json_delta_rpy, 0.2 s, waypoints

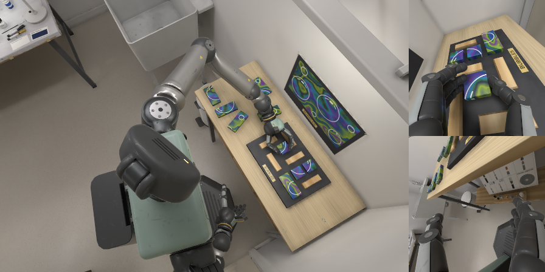R 240 -17 -2, 44 72 -53, 33 -68 -65, 126, tips 0 -75 145, 23 74 147, 0 74 147, -23 74 147. L 534 131 68, 20 -84 -51, -95 -4 -30, 37, tips 0 30 145, 23 -26 146, 0 -25 146, -23 -30 147. Base. Camera 184 -127 1221, 1 34 -94, 96 -27 -9

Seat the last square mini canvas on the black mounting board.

{"right": {"position": {"x": 0.0, "y": 0.2, "z": 0.0}, "rotation": {"roll": 0.1, "pitch": 0.0, "yaw": 0.0}}, "left": {"position": {"x": 0.1, "y": -1.3, "z": 0.1}, "grip": 0.24, "thumb": {"thumb_x": 0.0, "thumb_y": -7.0, "thumb_z": -1.0}, "index": {"index_x": 0.0, "index_y": 2.0, "index_z": 0.0}, "middle": {"middle_x": 0.0, "middle_y": 0.3, "middle_z": -0.1}, "ring": {"ring_x": 0.0, "ring_y": 7.0, "ring_z": -1.0}}, "base": {"forward": 0.1, "left": 0.0, "turn_left": 0.0}}
